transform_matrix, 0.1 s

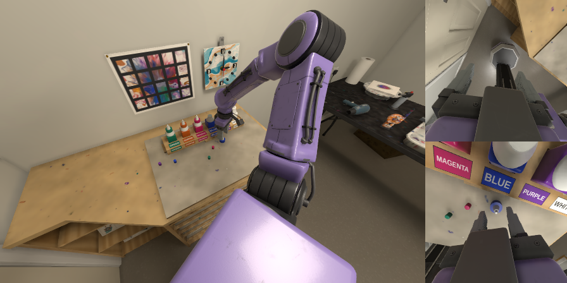R 377 -506 949, 0 0 -100, 11 -99 0, 46. L 359 201 1229, 0 0 -100, 0 -100 0, 94. Base. Head -52 48. Camera 98 -62 1479, 41 -52 -75, -79 -62 0
right matrix: 0.994 0.110 0.004 0.377 0.110 -0.994 -0.001 -0.506 0.004 0.002 -1.000 0.949; gripper: 0.046
left matrix: 1.000 0.000 0.001 0.359 0.000 -1.000 0.000 0.201 0.001 0.000 -1.000 1.229; gripper: 0.094
base: 0.000 0.000 0.000
head: -0.907 0.846

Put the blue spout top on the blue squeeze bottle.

right matrix: 0.994 0.110 0.004 0.377 0.110 -0.994 -0.002 -0.506 0.004 0.003 -1.000 0.918
left matrix: 1.000 0.000 0.001 0.360 0.000 -1.000 0.000 0.201 0.001 0.000 -1.000 1.229
